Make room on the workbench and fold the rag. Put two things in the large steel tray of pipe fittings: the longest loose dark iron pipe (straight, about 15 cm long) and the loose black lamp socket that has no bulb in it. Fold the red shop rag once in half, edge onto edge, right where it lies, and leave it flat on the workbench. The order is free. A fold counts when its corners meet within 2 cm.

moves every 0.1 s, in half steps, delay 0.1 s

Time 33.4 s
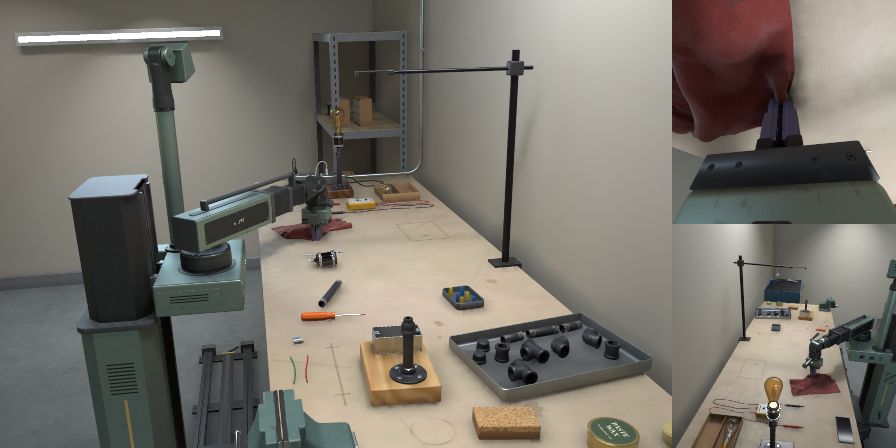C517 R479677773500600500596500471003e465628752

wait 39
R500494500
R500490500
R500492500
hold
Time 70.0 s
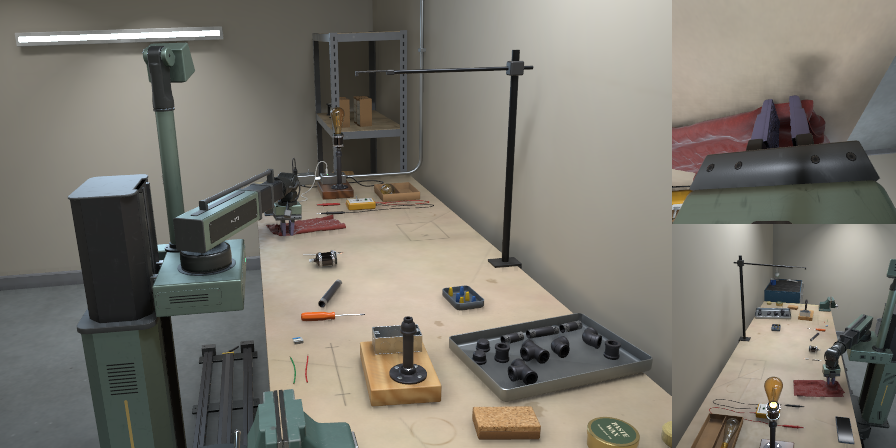C517 R451677788494600499404494474017e445628766

R494500499
R496502499498500500508
R494500499
R494502499
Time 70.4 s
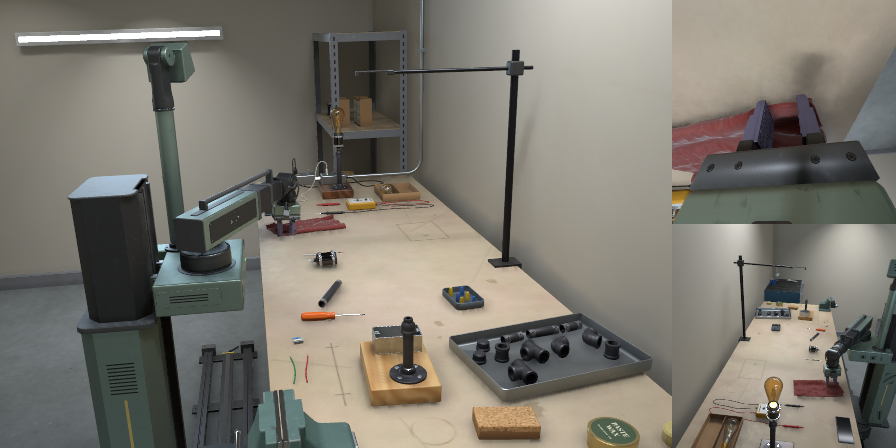C517 R449677788494600499404494474032e444628765

R492502499
R489500498
hold
hold
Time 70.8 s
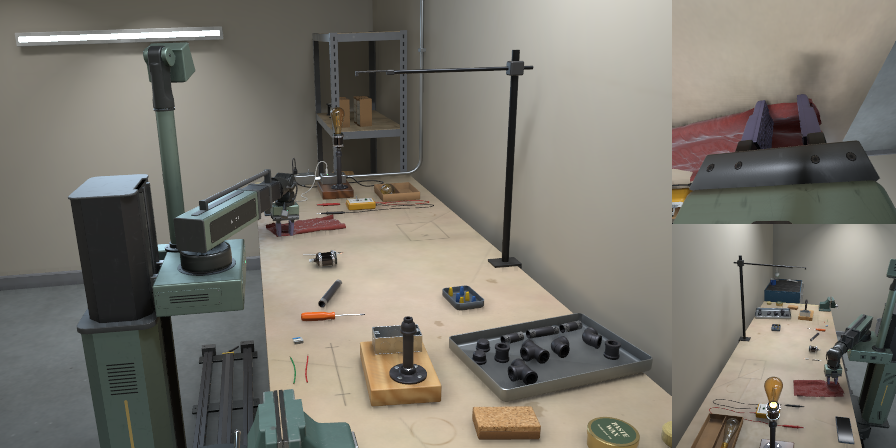C517 R448677788495600499404495474033e442628765

hold
R498500500499500504507
hold
hold
hold
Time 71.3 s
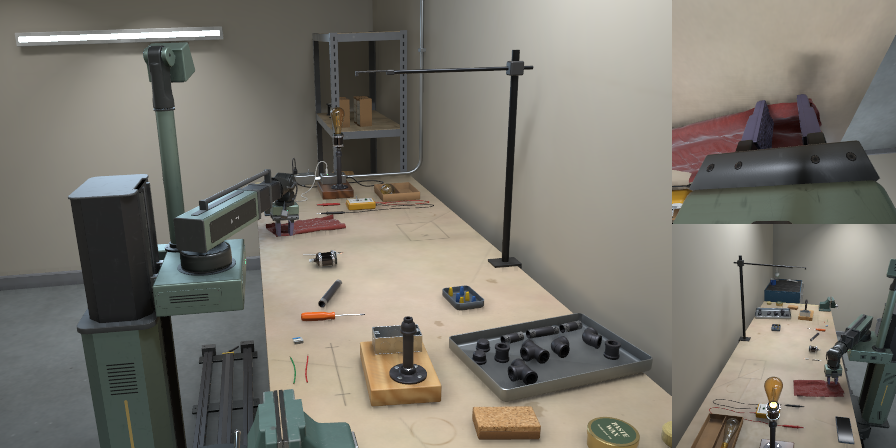C517 R448677788494600499404494474033e443628765

R502502502498500502509
R498502500
R496502501498500502508
R494502499498500502500
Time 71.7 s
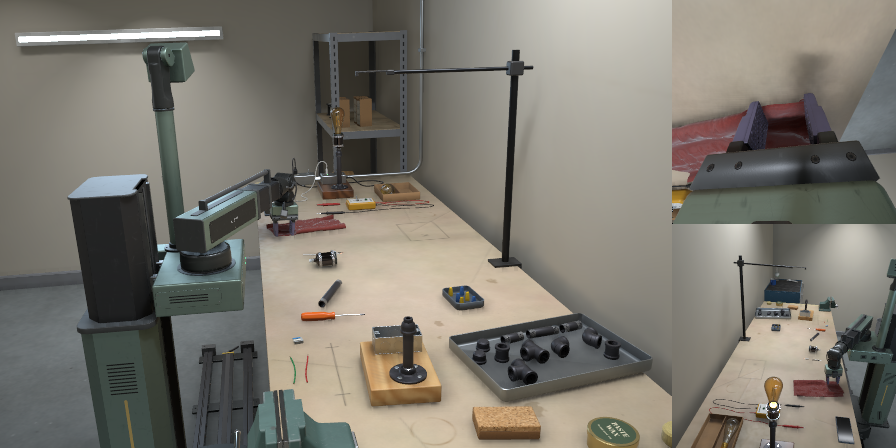C517 R447677787494600499404494473052e442628765

R496502499
R494502499
R491500497
R491500497
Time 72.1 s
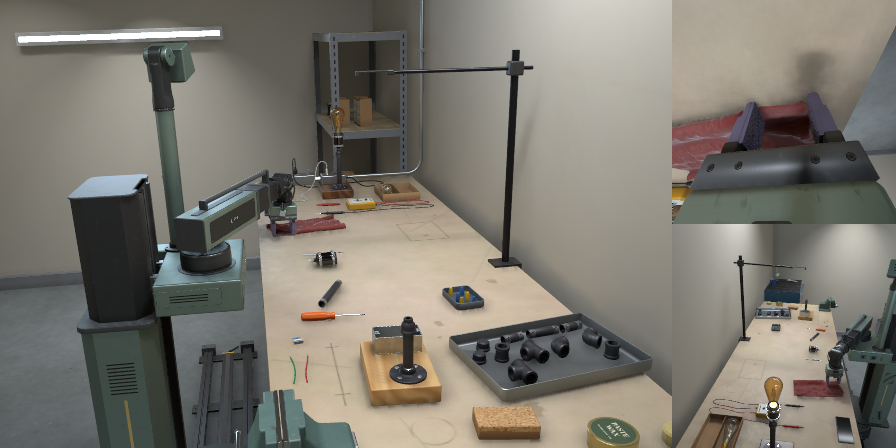C517 R447677787496600500404496473056e440628764

hold
hold
hold
R496498501
R496484501e505484503
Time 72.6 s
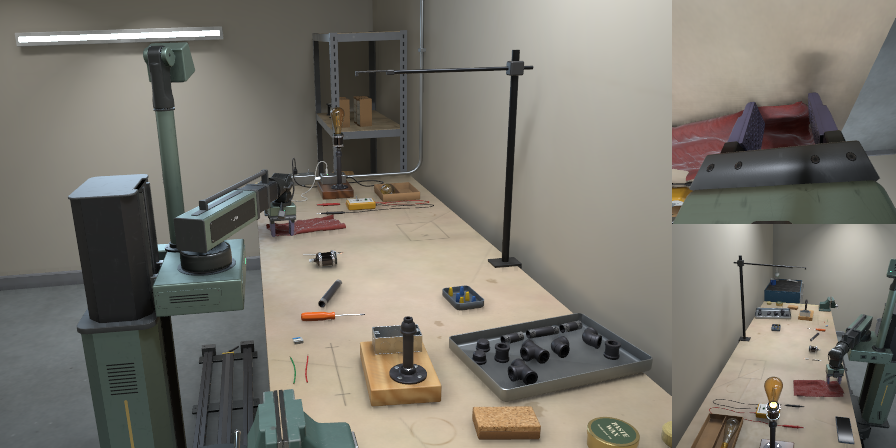C517 R446677787495600499404495473055e440628764

R496466499e503466504
R498454498e503456504
R500452500e502456502
R500462500e502460502
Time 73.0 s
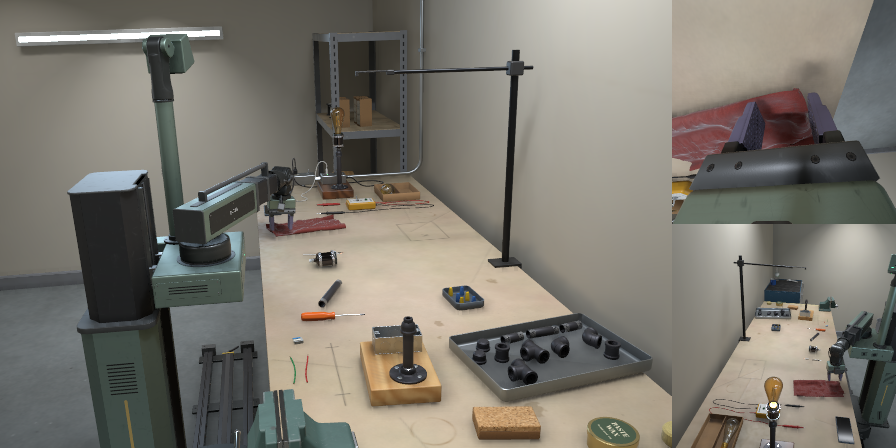C517 R445669787494600498404493473055e440622764

R500476500e500476502
hold
hold
R500502500
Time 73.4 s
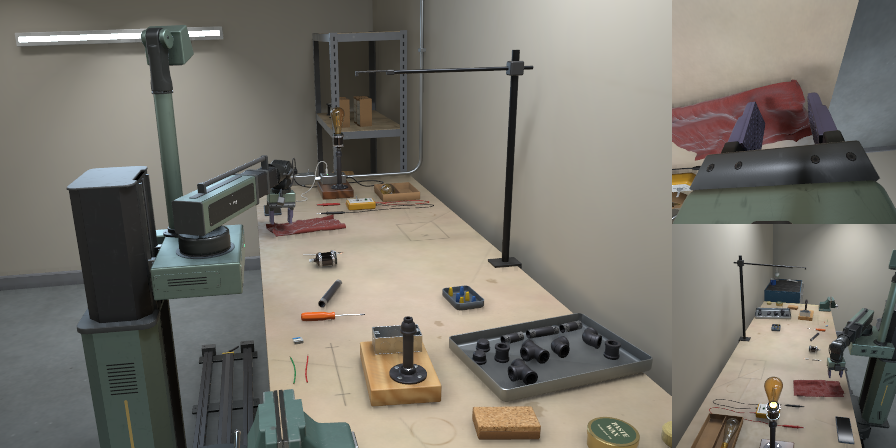C517 R445665787493600498404493473055e441616764

hold
hold
R510500510500490500473
R520500521502478500500
R530502529502470500500
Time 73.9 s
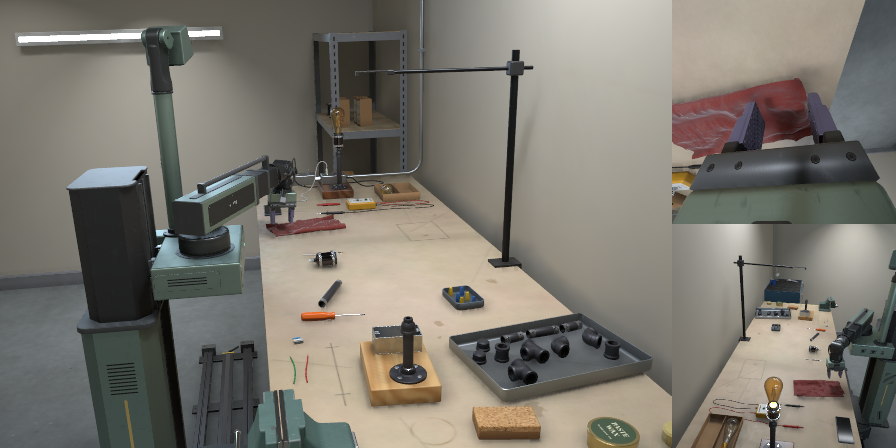C517 R447665789493600498405493468055e441616765

R532500533502466500500
R535500536502464498500
R535500536504464497500
R537500536504464499500
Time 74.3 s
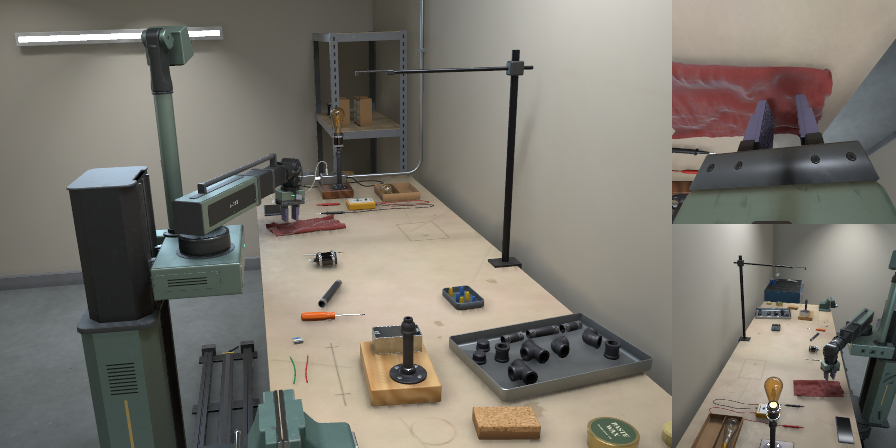C517 R454665796495600498417495444028e447616773

R537500534502464500500
R537500534502464498500
R535500536502462498500
R535500536502462500500
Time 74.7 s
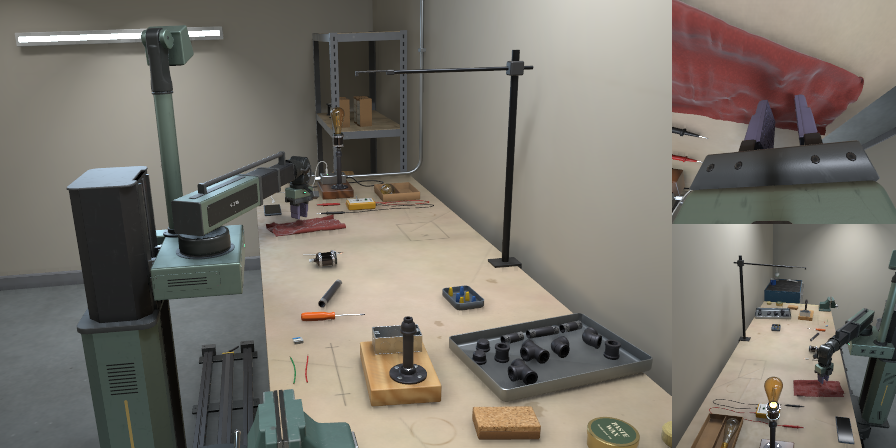C517 R462665804496600499436496423028e454616781

R535500536502464500500
R535500536504464497500
R537500536504464497500
R537500534502464498500
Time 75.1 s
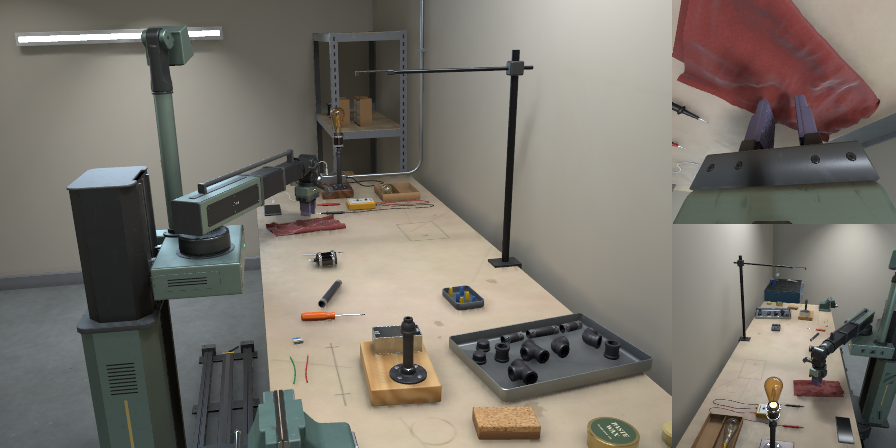C517 R470665812497600499461498408028e461616789

R535500536500462498500
R535500536502462498500
R537500536502464500500
R537500534502464500500
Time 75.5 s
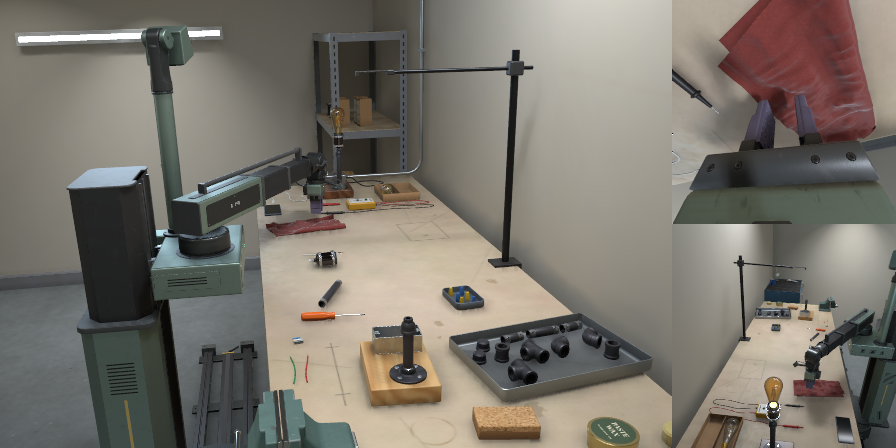C517 R478665820498600500489499401028e467616797

R535500536502464498500
R535500534500464498500
R532500533500466498500
R527500528502472498500
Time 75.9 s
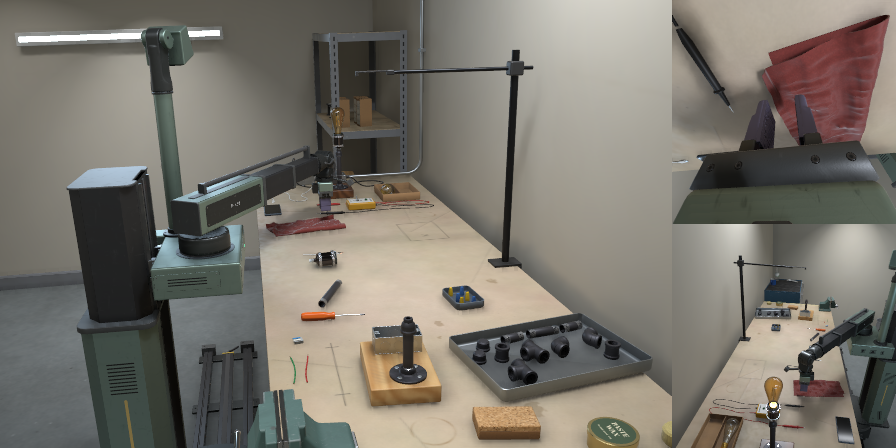C517 R486665828499600499517499401028e475616805

R520500521502480498500
R510500510500490500500
hold
R500500500
